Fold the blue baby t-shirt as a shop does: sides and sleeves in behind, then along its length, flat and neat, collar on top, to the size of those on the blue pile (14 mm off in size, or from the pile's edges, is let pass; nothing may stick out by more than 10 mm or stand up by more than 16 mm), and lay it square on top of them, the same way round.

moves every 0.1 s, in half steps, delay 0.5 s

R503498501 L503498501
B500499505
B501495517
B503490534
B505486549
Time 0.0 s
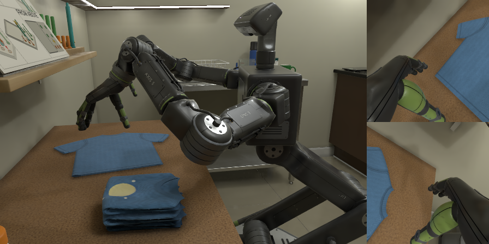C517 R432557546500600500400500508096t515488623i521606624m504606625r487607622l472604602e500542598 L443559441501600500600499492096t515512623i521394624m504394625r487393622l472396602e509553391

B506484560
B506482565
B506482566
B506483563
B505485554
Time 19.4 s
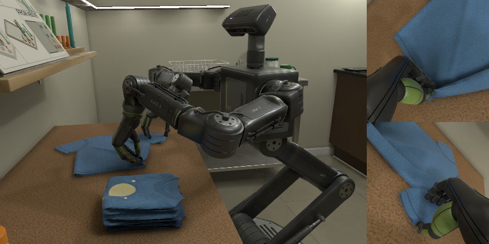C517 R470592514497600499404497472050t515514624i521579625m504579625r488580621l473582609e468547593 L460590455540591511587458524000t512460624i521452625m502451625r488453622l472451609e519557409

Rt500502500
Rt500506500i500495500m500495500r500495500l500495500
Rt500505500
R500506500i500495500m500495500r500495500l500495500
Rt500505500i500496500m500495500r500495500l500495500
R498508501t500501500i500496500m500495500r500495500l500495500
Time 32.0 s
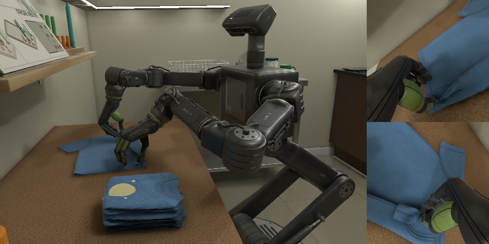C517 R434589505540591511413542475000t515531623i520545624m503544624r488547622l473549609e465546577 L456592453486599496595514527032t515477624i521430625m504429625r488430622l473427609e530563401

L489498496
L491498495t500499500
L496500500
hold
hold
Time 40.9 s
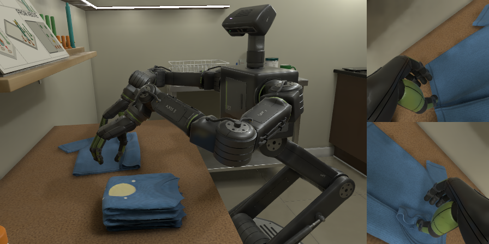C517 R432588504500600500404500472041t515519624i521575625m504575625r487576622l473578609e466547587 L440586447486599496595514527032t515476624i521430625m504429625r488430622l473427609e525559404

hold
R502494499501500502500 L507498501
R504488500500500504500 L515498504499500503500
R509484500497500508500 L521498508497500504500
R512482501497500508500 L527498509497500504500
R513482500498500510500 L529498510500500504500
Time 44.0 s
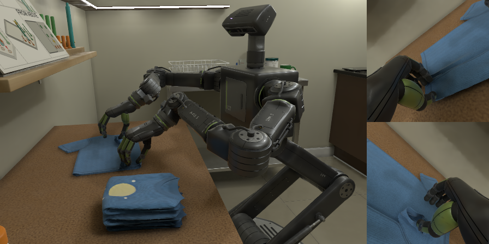C517 R430587500475597493407474473041t515519624i521575625m504575625r487576622l473578609e466548588 L458592453477597493593524526021t515469624i521434625m504434625r488437622l472435609e534564399

R500498500
R493498499 L504498503t500501500
R486500498
R482500500 L505498502
R482500500 L505498502
R482500500 L506498504
R481500498 L506498504
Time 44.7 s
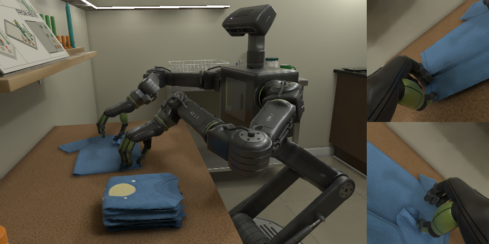C517 R428586500475597493407474473041t515519624i521575625m504575625r487576622l473578609e466548587 L458592453477597493593524526021t515470624i521434625m504435625r488439622l472438609e534564399

R481498498 L505498502
R482498500 L505496502
R482498500 L504494503
R482498500 L501490502
R482498500 L500488500501500497500
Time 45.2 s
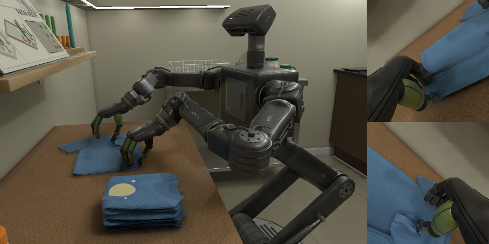C517 R423587500475597493407474473041t515519624i521575625m504575625r487576622l473578609e466548587 L460592453477597493593524526022t515471624i521434625m504435625r488439622l472438609e534564399

R484498499 L500486500
R484498499 L501486502501500497500t500506500i500497500m500495500r500491500l500490500
R484496499 L503486501
R484494499 L502488499r500492500
R488494499 L500490500499500498500
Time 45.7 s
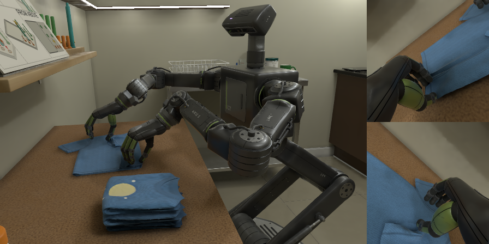C517 R418587499475597493407474473041t515519624i521575625m504575625r487576622l473578609e466548585 L460591453478597494594523526022t515471624i521434625m504435625r488439622l472438609e533564399

hold
R500496500 L501496502
hold
hold
R494496501499500498500t500497500i500503500m500503500r500502500l500503500 L496496500502500499500
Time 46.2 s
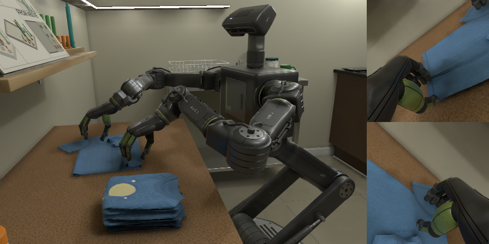C517 R413587499475597493407474473041t515519624i521575625m504575625r487576622l473578609e466548584 L460588453479598494594521527031t515476624i521431625m504430625r488430622l472428609e533562399

R487496500501500497500 L488492497501500497500
R484494499502502495500 L478490495501500497500
R482494500 L472490491501502497500
R479494499500502496500 L466492489500502496500e489488505
R475494499502502495500 L460492490500502496500
R472496498502500495500 L453492489500500496500
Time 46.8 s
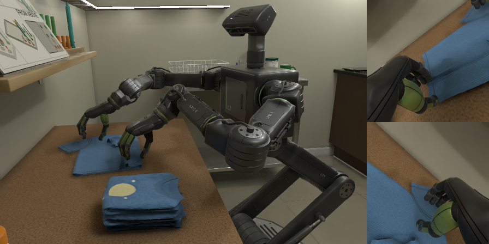C517 R411586499476597493407475473045t515517624i521577625m504577625r487577622l473580610e465548583 L458587453481598494594520527031t515476624i521431625m504430625r488430622l472428609e532561399

R471496496501500493500 L447494487502500495500
R471496496501502493500 L443496487503502496500
R472498498502502495500 L443498487501502497500
R472500498502502495500 L445500486500502496500
R474498497502502495500 L446502488502502495500
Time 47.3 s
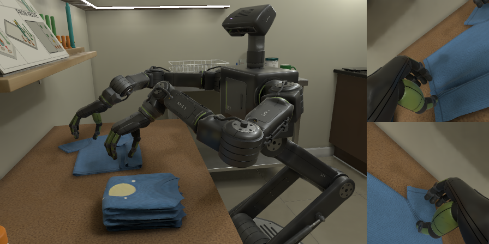C517 R405586498481598495405481474047t515516624i521578625m504578625r487578622l473580610e465547579 L448586450485599495595515526031t515476624i521431625m504430625r488430622l472428609e527559402

R477500498502502495500 L451504490500500496500
R480502496501500493500 L457504489501500497500
R484504499501500493500 L464506490501502497500
R488504499502502495500 L471508494501502497500e481492520
R491506500503502496500 L479510497500500496500
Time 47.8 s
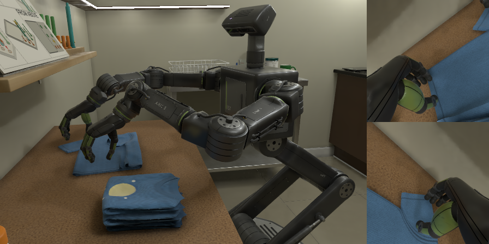C517 R397586497488599497404488476047t515516624i521578625m504578625r487578622l473580610e464546571 L432586446491600498597510524031t515476624i521431625m504430625r488430622l472428609e520558409

R494506501501502497500 L486510498501500497500
R498506501500502496500 L493510499501502497500
R500504500 L497508499
L500504500
hold
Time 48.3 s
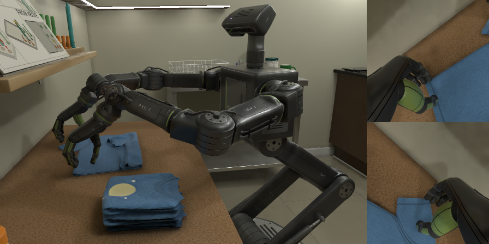C517 R392588496494600499403494477047t515516624i521578625m504578625r487578622l473580610e464546565 L422588444495600499597505523031t515476624i521431625m504430625r488430622l472428609e515557414

hold
hold
R501502502 L502502499
R501506502502500499500 L500506500499500498500
R501510502 L500508500
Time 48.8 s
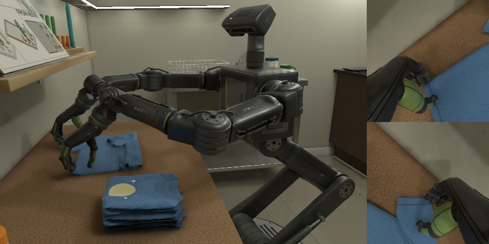C517 R392589496496600499403496477047t515516624i521578625m504578625r487578622l473580610e464547563 L421590444496600499597504523031t515476624i521431625m504430625r488430622l472428609e514557416

R501512502499500498500 L501508502
R501510502 L502508499502500499500
R501506502 L502506499
L502504499
R501502502t499500500
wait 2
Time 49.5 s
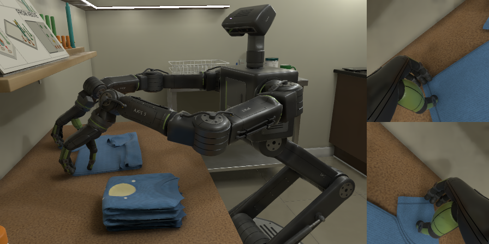C517 R391592496497600499403497477047t515516624i521578625m504578625r487578622l473580610e464548563 L420593444497600499597503523031t515476624i521431625m504430625r488430622l472428609e514559416

R504502503t499505500i500495500m500495500r500495500l500496500 L503504501t500495500i500503500m500505500r500506500l500505500
R505502502 L505504502
R505504502m500495500r500495500 L507504501i500503500m500505500r500506500l500505500
R504504503t500504500i500496500m500495500r500495500l500497500 L505504502t500496500i500503500m500505500r500506500l500505500
R504504503i500496500m500495500r500495500l500496500 L505504502t500496500i500503500m500505500r500506500l500505500
R504504505502500499500t500504500i500496500m500495500r500495500 L505506502t500496500i500503500m500505500r500506500l500505500
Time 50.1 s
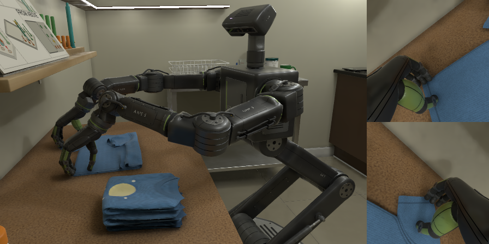C517 R391592496497600499403497477047t515516624i521578625m504578625r487578622l473580610e464549563 L420593444497600500597502523031t515476624i521431625m504430625r488430622l472428609e514559416

R504504505t500504500i500496500m500495500r500494500l500496500 L506506499t500496500i500503500m500505500r500506500l500505500
R505504502t500504500i500496500m500495500r500494500l500496500 L506506499t501496500i500504500m499505500r500506500l500505500
R505504502t500504500i500496500m500495500r500494500l500496500 L504506500t500496500m499505500r500506499l501505500
Rt500499500i500496500m500494500r500494500l500495500 L504506500t500495500i500504500m500506499r500506499l501505500
R504506505i500496500m500494500r500494500l500495500 L504506500t500495500i501504500m500506500r500506500l500505500
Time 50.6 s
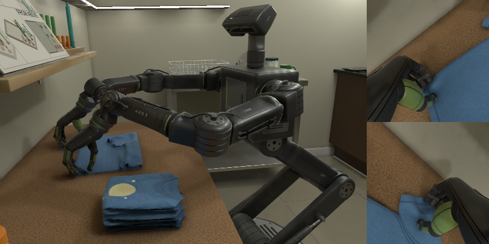C517 R393592497498600499403497477035t515520624i521570625m504569625r487569622l473574609e464548564 L422593444497600500597503522019t515471624i521436625m504438625r488440622l472437609e514559415

R506506504i500496500m500494499r500494500l500494500 Lt500494500i501504500m500505500l500505500
Ri500495500m500494499r500494500l500494500 Lt500494500i500504500m500505500l500505500
R507506501i500495500m500495500r500494500l500494500 Lt500498499i500504500m500505499l500504500
R508506503i500495500m500495500r500494500l500494500 Li500505500
R508506503i500494500m500495500r500494500l500494500 Li500505500
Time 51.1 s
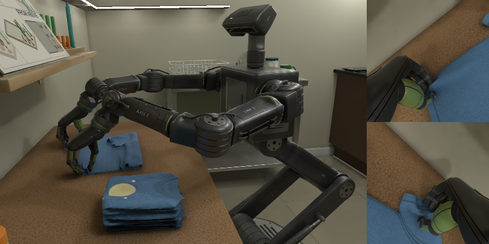C517 R393592497498600500403498477025t516524624i521565625m504562626r487560622l472567610e464548565 L423593444497600500597503522008t515467625i521441625m504446625r488450621l473444609e515559415

Ri500494500m500495500l500494500 Li500505500
Ri500493500m500495500l500494500 Li500506499
Ri500492499m500495500l500494500 Lt501491498i499504498m501502499
Rt500508500i500493498m500498499 Lt502478492i498510495m501506497
Rt501523495i499487495m500495497 Lt504466485i498516492m501509495
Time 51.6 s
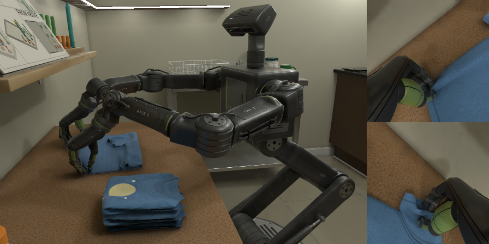C517 R394592497497600499403497477018t516524624i521559626m504555625r487550622l472558610e464548566 L423593444497600500597503522002t515466625i521446626m504452625r488453622l472451609e515559415

Rt503535488i498483492m500492495 Lt505463482i499517491m501510494
Rt503534486i498483492m501491496 Lm502510495
Rt503531487m501492497 Lt505465483
Rt504531486i498483491m501492496
Rt504532486i498482491 Li499520491
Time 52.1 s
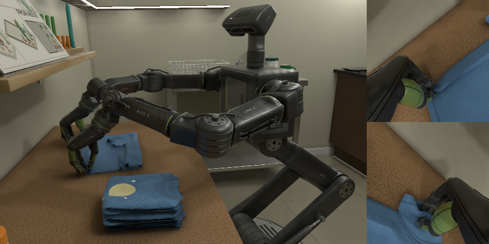C517 R394592497497600499403497477012t516523624i521552626m504549625r487547622l472550610e464548566 L423593444497600500597503522000t515466625i520451625m504453625r488453622l472451609e515559415

Rt504532485i498481490
Rt504533485m502493496 Li499521490
Lt504467483i498521490
hold
hold
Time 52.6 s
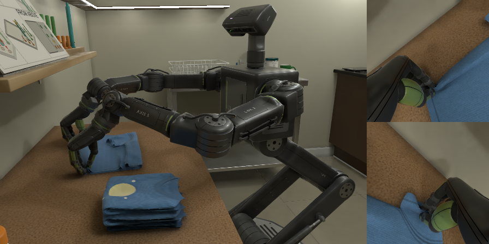C517 R395593497498600500403498477000t516534623i521547625m504545624r487547622l472549610e464548566 L423593444497600500597503522000t515462624i520449626m502453625r488453622l472451609e515559415

R503500501 L502504499t504467483
R503496501 L502502499498500501500
R503490501499500503500 L504498500499500503500
R505484502 L504496500
R508480503498500505500 L504494500499500503500
R510478502 L504492500498500505500
R510480502500500504500 L505490502
R512480503500500504500 L504490503499500503500
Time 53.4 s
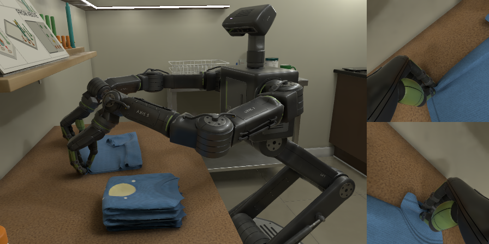C517 R395592497498600500403498477000t516535623i521548625m503544624r487547622l472549610e464548566 L423593444497600499597503522000t516461624i522449626m502454625r488453622l472451609e515559415

R513482505497500504500 L503490501500500504500
R513482505497500504500 L504490500498500505500
R515482504500500504500 L507490501498500505500
R517482503500500504500 L506490504500500504500
R520484504498500505500 L505492502500500504500
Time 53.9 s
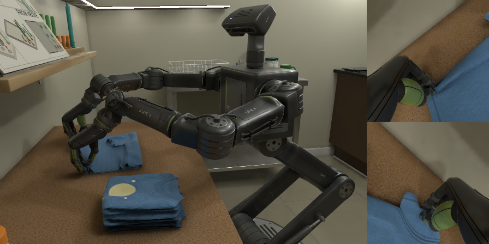C517 R397588498494600499403493477000t516535623i521548625m503544624r487547622l472549610e464546570 L423592444494600499597506522000t516460624i522449626m502454625r488453622l472451609e516559413

R522484505498500505500 L505492502498500505500
R523486507500500504500 L507492501498500505500
R523486507500500504500 L508494503500500504500
R523488507498500505500 L508494503500500504500
R527488505498500505500 L508492503498500505500
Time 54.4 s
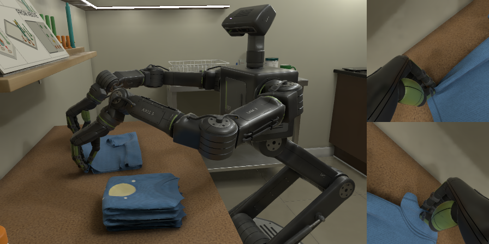C517 R400583498489599497403489477000t516535623i521548625m503544624r487547622l472549610e464544575 L424590445489599498597511522000t516460624i522449626m502454625r488453622l472451609e517559411

R527490505498500505500 L508494503498500505500
R527492505499498507500 L510496502498500505500
R528496507 L510496502498500505500
R526496508500500504500 L508496503500500504500
R527498505498500505500 L508496503500500504500
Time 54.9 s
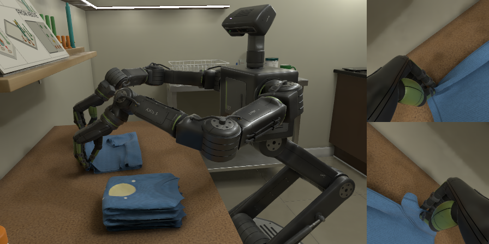C517 R406580500484599496404484478000t516535623i521548625m503544624r487547622l472549610e465543580 L425588445485599497596516522000t516460624i522449626m502454625r488453622l472451609e519560410

R527500505498500505500 L508496503498500505500
R528500507498500505500 L510498502498500505500
R526502508498500505500 L510500502500500504500
R525504506500500504500 L508500503500500504500
R524504504500500504500 L508498503498500505500
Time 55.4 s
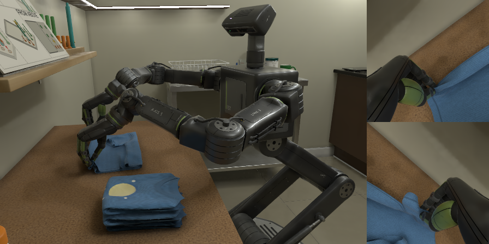C517 R413579501479598495405478477000t516535623i521548625m503544624r487547622l472549610e466543585 L427588445480598495595520522000t516460624i522449626m502454625r488453622l472451609e521561408

R522504505498500505500 L508500503498500505500e505500496
R520506506498500505500 L508500503500500504500e505500496
R520508504500500504500 L508500503500500504500e506502495
R520508504500500504500 L507502501498500505500
R517510503498500505500 L505502502498500505500
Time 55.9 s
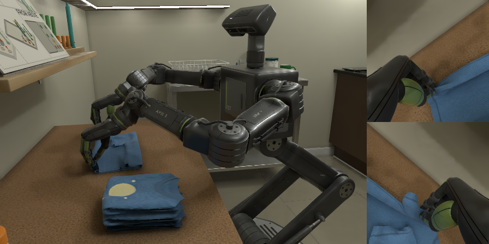C517 R420580503474596494406473478000t516535623i521549625m503544624r487547622l472549610e467544588 L429588446476597494594525522000t516460624i522449626m502454625r488453622l472451609e523562407

R515510504498500505500 L505502502500500504500
R513510505500500504500 L505502502499500503500
R512510503500500504500 L505500502499500503500
R511510504 L505500502500500504500
R510508502499500503500 L505502502
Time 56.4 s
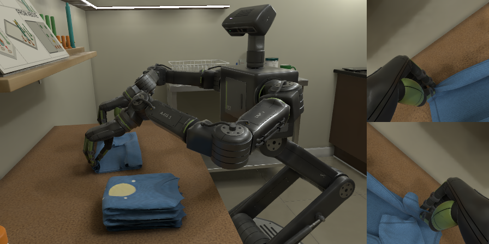C517 R424582504469595493408468478000t516535623i521549625m503544624r487547622l472549610e467546590 L430589446471595493593530521000t516460624i522449626m502454625r488453622l472451609e525563405

R510508502499500503500 L504502500499500503500
R507508501499500503500 L504502500499500503500
R505506502
R503502501
hold
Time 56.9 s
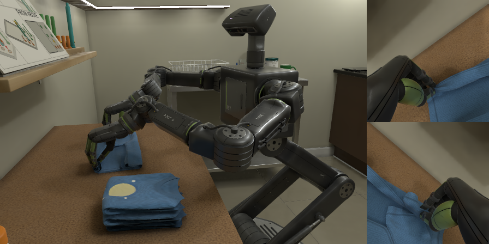C517 R427585505465593492409464478000t516535623i521549625m503544624r487547622l472549610e467548591 L431590447468594493592533522000t516460624i522449626m502454625r488453622l472451609e526564404

hold
hold
hold
R500496500501500497500t503529487i498482491m502495497r500502500l500502500 L501496502500500496500t503470485i497518491m502507495r500499500l500499500
R499494498503500492500t501513495i500498498m501508501r500507500l499507501 L501496502501500493500t501486494i499503498m501498499r499491501l499491501
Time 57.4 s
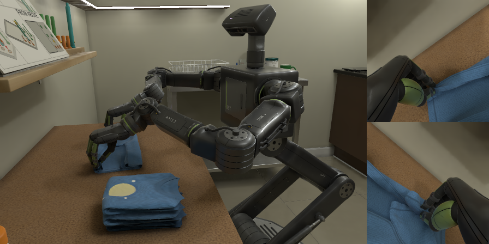C517 R428587505464593491410463479000t516535623i521549625m503544624r487547622l472549610e467549591 L432590447467594493592534521000t516460624i522449626m502454625r488453622l472451609e526565404

R499492498503500488500t500492501i500519502m500519502r499523501l498521501 L500496500501500488500t500507500i499488500m501484501r499485501l499484501
R497492499504500485500t499482501i500525500m499531503r499525500l500523500 L499494498504500485500t499517501i499482500m501482501r499482501l500478500
R497494499503500483500t499478501i499524499m500523500r501519500l501516499 L499492498504500485500t499520501i499482499m501484499r501489499l501485499
R496492497503500483500t499488501i500512499r501509499l501507499 L500494500504500485500t499512501i500490499m501489499r501492499l501493499
R496492497505500482500m500502499l501505499 L498494501505500482500i500497500r501495499l501498500
R496492497506500480500 L497492499504500480500r500496500
R496492495506500480500i500499500 L497492499504500480500t500499500
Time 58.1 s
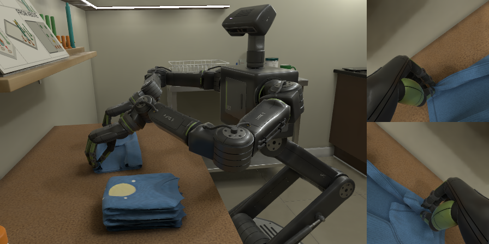C517 R428587505471595493407470478008t516535623i521558626m504558625r487562623l470563611e467547590 L432590447474596493594527522002t516461623i521443626m503444626r487442623l471439610e524563405

R494492496504500480500 L497492499505500482500i500501500
R493492494504500480500 L497494499505500482500
R493494494504500480500 L499496498504500480500
R493494494505500482500 L497496499502500481500
R494494496505500482500 L496496497503500483500
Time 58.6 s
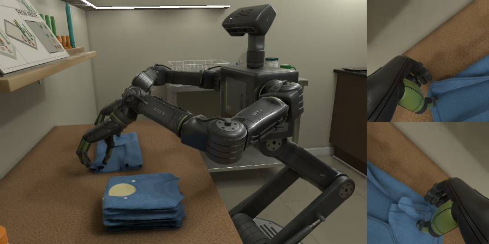C517 R427585504489599497403488477043t515518625i521576625m504575625r487576622l472577609e466544587 L431589447490600498597510522033t515477624i521429626m504430625r488430622l473427610e520559409

R494494496503500483500 L497494499504500485500
R494496496504500485500 L497494499502500486500
R496496495503500488500 L497496499503500488500
R496496497502500490500 L500498500502500490500
R499496498
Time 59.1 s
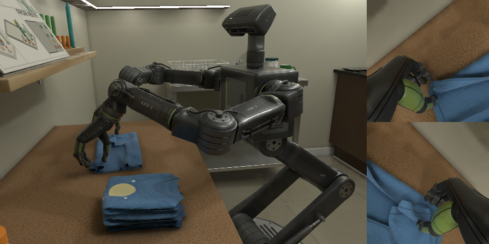C517 R426584503507600502403508477042t515518625i521575625m504575625r487576622l472577609e465542581 L431588446508600502597491522031t515476624i521430625m504430625r488430622l473427610e515555414

L501496502
L501496502500500500500
hold
hold
hold
